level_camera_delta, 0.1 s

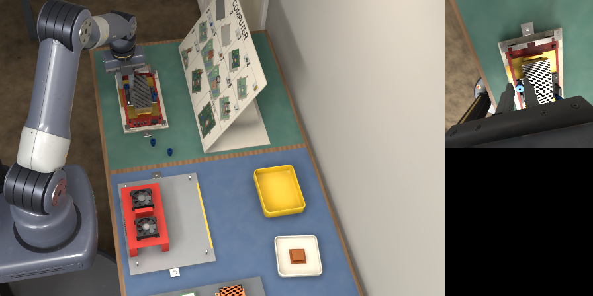R -199 1391 1258, 0 100 0, 96 0 29, 20. Base. Camera 2269, 5 80 60, 100 -6 0

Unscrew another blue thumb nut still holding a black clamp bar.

R503500500500559500500
